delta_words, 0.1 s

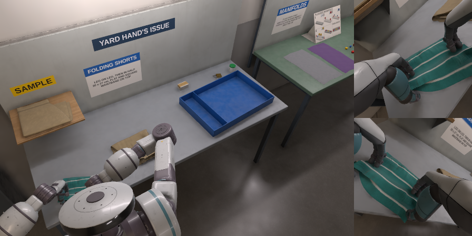R -439 1483 771, 2 100 -9, -27 9 96, 55, tips 21 21 153, 30 97 155, 6 96 155. L -627 1483 735, 2 100 -8, 19 -9 -98, 58, tips 21 -20 153, 30 -99 155, 6 -98 155. Base. Camera 2328, 2 73 68, 100 -2 0

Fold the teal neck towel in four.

R right 1 down 2 near 6 tipaway 0t500500500i500499500m500500500 L right 1 down 1 near 5 tipaway 0 open 1t500500500i500499500m500500500 B500500500
